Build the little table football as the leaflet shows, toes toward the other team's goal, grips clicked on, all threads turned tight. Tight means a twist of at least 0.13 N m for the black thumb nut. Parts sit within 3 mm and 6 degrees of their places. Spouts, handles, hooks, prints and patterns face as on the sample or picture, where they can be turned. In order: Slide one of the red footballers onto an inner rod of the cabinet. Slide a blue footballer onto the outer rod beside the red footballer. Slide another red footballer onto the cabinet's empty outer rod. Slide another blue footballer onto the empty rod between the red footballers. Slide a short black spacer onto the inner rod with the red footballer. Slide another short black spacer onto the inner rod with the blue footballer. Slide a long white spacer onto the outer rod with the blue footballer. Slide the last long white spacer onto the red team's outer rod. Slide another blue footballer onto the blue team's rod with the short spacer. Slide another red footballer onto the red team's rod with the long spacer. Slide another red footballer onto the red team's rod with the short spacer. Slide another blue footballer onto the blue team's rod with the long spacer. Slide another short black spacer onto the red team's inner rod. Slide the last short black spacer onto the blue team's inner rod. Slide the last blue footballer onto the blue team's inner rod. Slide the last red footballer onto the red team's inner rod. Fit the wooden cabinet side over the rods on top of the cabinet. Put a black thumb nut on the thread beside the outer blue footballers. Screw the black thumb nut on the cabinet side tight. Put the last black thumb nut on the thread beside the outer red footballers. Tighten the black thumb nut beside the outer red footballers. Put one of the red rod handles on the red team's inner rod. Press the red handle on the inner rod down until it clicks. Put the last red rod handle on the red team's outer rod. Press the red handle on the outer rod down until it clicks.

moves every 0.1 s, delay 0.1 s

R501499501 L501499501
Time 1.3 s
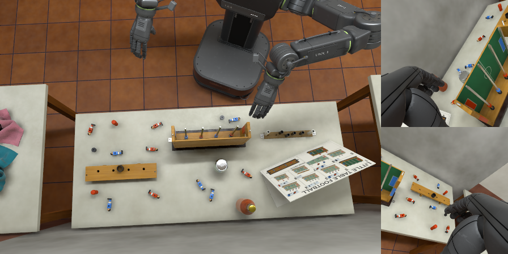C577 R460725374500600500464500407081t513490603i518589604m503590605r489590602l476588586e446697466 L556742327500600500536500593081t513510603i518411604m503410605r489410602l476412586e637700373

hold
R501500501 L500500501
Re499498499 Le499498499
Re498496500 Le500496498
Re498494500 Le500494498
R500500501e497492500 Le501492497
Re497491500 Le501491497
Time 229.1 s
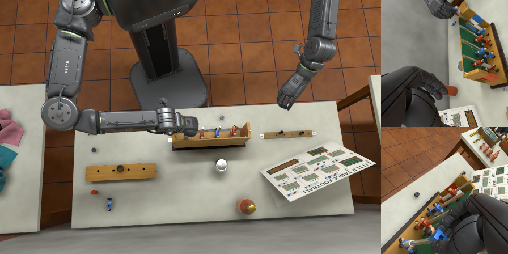C577 R493759308482598497597518514009t513526604i518548606m504548605r489543602l477544592e407689302 L583739330521594474579500562050t512492604i517429605m504429605r490429602l477427592e592676425

R498506500500501495500
R498506500500501495500
R498506500
R499505500
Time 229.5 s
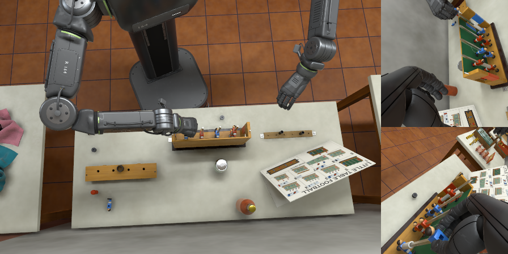C577 R493762308487599497598513513009t513526604i518548606m504548605r489543602l477544592e405692303 L583739330521594474579500562050t512492604i517429605m504429605r490429602l477427592e592676425

R499505501
R499505501
R499505501
R499505500
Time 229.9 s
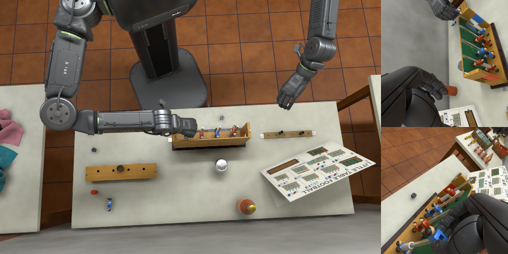C577 R493763308488599498598512513009t513526604i518548606m504548605r489543602l477544592e405693303 L583739330521594474579500562050t512492604i517429605m504429605r490429602l477427592e592676425

R499505500
R498505500
R498503501
Rt501519494m500494497r501498500
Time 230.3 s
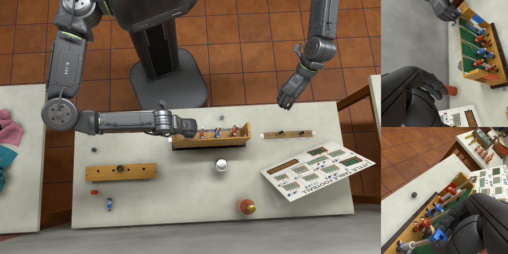C577 R493765307488599497598512513009t513526604i518548606m504548605r489543602l477544592e405694303 L583739330521594474579500562050t512492604i517429605m504429605r490429602l477427592e592676425

hold
hold
hold
hold
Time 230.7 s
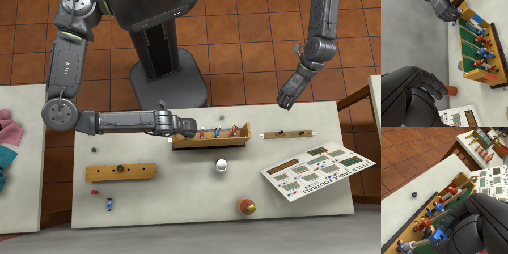C577 R493766308488599497598512513009t513526604i518548606m503548605r490543603l477544592e405694303 L583739330521594474579500562050t512492604i517429605m504429605r490429602l477427592e592676425

R498499501
hold
hold
R497504502495500499500t500517494r500497499
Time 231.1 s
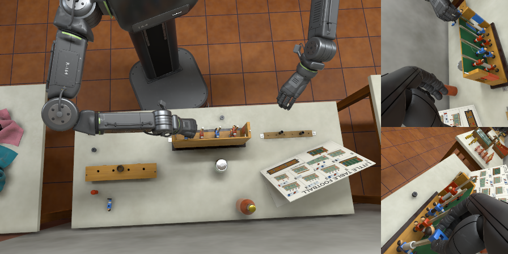C577 R493766308488599497598512513009t513526604i518549606m503548605r490543603l477544592e405694303 L583739330521594474579500562050t512492604i517429605m504429605r490429602l477427592e592676425

R497508503490500498500t500515495i499489496m500495497
R497510504484499496500t500513496i499490497
R497510504480499495500t500512496m500495498
R497510504478499494500i500491497
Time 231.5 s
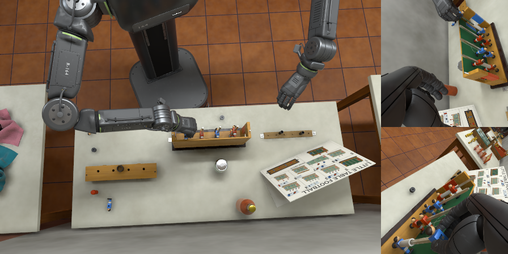C577 R493768308491599486599511512010t513526604i517549606m503548605r489543603l477544592e404695303 L583739330521594474579500562050t512492604i517429605m504429605r490429602l477427592e592676425

R497510504477500494500t500511497m501496498
R497510504476500494500
R497510504476500494500t501510497r500499499e495527511
R497510504476500494500m500495498e496527512
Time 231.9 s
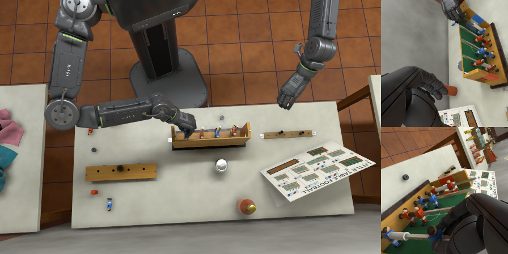C577 R492771308498591458599507510010t512526604i518549606m504548605r490542603l477544592e401705307 L583739330521594473579500562050t512492604i517429605m504429605r490429602l477427592e592676425

R497511504476500494500e497527513
R497511504476500494500i499492497r500499500
R497512503476499494500
R497515503479499494500
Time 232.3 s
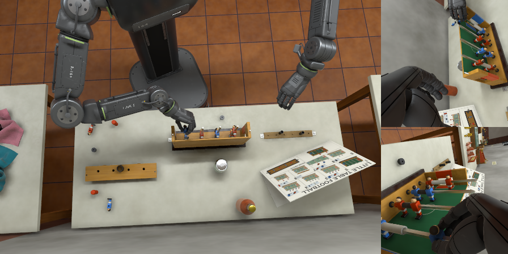C577 R492774308504577436600503509010t512526604i517549606m503549606r490541602l477544592e400714311 L583739330521594474579500562050t512492604i517429605m504429605r490429602l477427592e592676425

R497521503482500495500t502509497
R497530502488500497500
R498536501e507521512
R498531501
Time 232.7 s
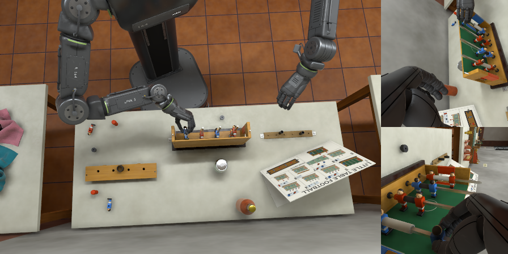C577 R492781309507566425600500509010t512526604i517549606m503549606r490541602l477544592e400720316 L583739330521594474579500562050t512492604i517429605m504429605r490429602l477427592e592676425

R498522501
R498511501
hold
hold
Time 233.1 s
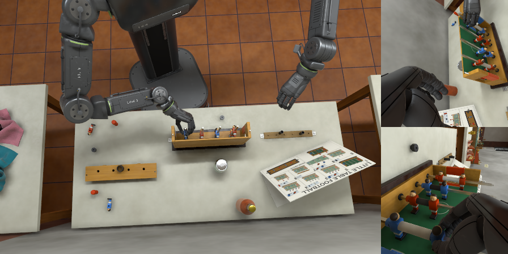C577 R492788309507565424600500509010t512526604i517549606m503549606r490541602l477544592e402724318 L583739330521594474579500562050t512492604i517429605m504429605r490429602l477427592e592676425

hold
R499499500
hold
Rt503509498m501494497r500501500
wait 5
Ri500493498r500499500 L497500500t500498500m500501500r500501500l500499500
R498500501501500500500t501504499i500497499m500497499 L492507499500501500500r500504500l500504500
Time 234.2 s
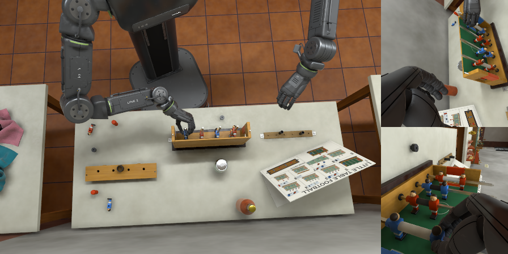C577 R492788309507565424600500509010t512526604i517548606m504549605r490541602l477544592e402725318 L583739330521594473579500562050t512492604i517429605m504429605r490429602l477427592e592676425

R498501501502500500500t500499500i499500500m500501500r500501500 L485516498500503500500t500493500i500503500m500502500
Ri500501500r500502500l500501500 L476527496500504500500t500497500i500502500m500502500r500502500l500500499
R498501500t500498500i500501500m500502500r500503500l500502500 L468535495500505500500m500501500r500501500l500501499
Rt500498500i500502500m500502500r500503500l500503500 L463541494500505500500t500494500i500503500m500503500
